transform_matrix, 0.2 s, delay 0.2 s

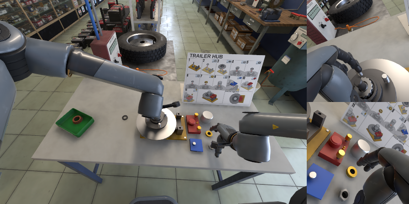R 362 -292 935, -1 2 -100, 97 -25 -1, 96, tips 17 -13 122, 29 106 123, 6 107 124, -13 40 67. L 492 -27 980, 3 -17 -98, -97 -25 2, 37, tips 17 -9 123, 27 -82 125, 6 -43 74, -13 -40 66. Head -2 49. Camera 128 -3 1480, 66 -2 -75, -4 -100 0
right matrix: 0.246 0.969 -0.007 0.362 0.969 -0.246 0.017 -0.292 0.015 -0.011 -1.000 0.935; gripper: 0.096; thumb: 0.017 -0.013 0.122; index: 0.029 0.106 0.123; middle: 0.006 0.107 0.124; ring: -0.013 0.040 0.067
left matrix: 0.250 -0.968 0.025 0.492 -0.952 -0.251 -0.175 -0.027 0.176 0.020 -0.984 0.980; gripper: 0.037; thumb: 0.017 -0.009 0.123; index: 0.027 -0.082 0.125; middle: 0.006 -0.043 0.074; ring: -0.013 -0.040 0.066
head: -0.037 0.851

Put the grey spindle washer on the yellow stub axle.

right matrix: 0.247 0.969 -0.007 0.362 0.969 -0.247 0.017 -0.292 0.015 -0.011 -1.000 0.935; thumb: 0.017 -0.012 0.121; index: 0.029 0.106 0.124; ring: -0.013 0.040 0.066
left matrix: 0.251 -0.968 0.025 0.492 -0.952 -0.251 -0.175 -0.027 0.175 0.020 -0.984 1.021; gripper: 0.036; middle: 0.006 -0.043 0.075; ring: -0.013 -0.040 0.067
